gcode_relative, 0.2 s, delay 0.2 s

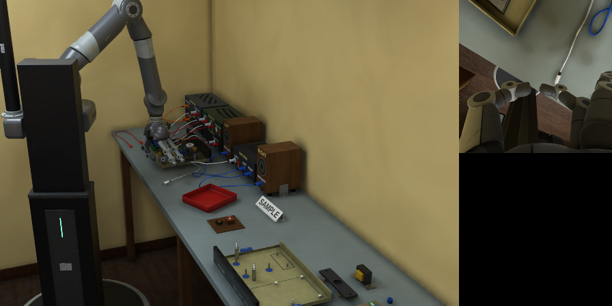R 262 -330 887, -8 1 -100, -55 -84 4, 14, tips 0 -20 158, 30 122 159, 0 17 160, -30 125 157. Base. Camera -2178 -605 1860, 93 -2 -36, -2 -100 0

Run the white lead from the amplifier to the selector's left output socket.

G91 G1 X-12.1 Y-17.6 Z-15.1 A-0.5 B0.3 C-2.5 S14.7
